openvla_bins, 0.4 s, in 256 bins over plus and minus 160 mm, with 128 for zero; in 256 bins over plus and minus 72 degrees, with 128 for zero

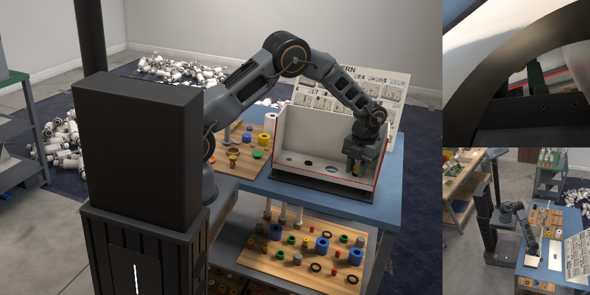R 417 68 1193, -4 88 48, 75 34 -57, 27. Base. Camera 701, 3 -87 -48

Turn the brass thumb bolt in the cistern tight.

126 125 134 125 201 168 60 128 128 128
